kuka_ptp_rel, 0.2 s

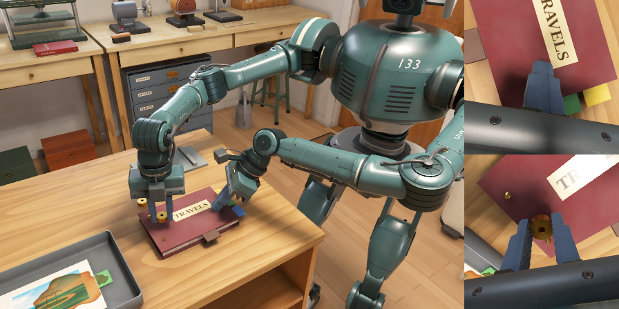R joints 78 27 -72 56 -106 95 -23, 605 -236 62, -1 -1 -100, -77 64 0, 23. L joints 75 -3 -91 82 -130 63 48, 481 -183 41, 41 -39 -82, -69 -72 0, 0. Torso joints 384. Base. Camera 955 269 617, -63 -54 -55, -66 75 1

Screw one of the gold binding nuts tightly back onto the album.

R: PTP_REL {A1 0.31, A2 -3.10, A3 -0.49, A4 -4.59, A5 -0.21, A6 -0.81, A7 -2.57}
R: GRIP(12.9)
L: PTP_REL {A1 -0.08, A2 -0.02, A3 -0.11, A4 -0.02, A5 -0.14, A6 -0.18, A7 -0.10}
L: GRIP(0.2)
